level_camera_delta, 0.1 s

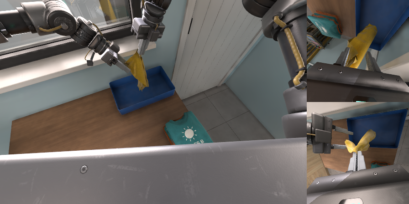R -50 353 435, -34 94 -7, 78 33 53, 2. L -128 438 432, 62 79 -4, -23 23 94, 50. Base. Camera 725, 0 88 48, 100 0 0

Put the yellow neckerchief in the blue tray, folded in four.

R500500500500500500498 L499500501488508495500 B500500500
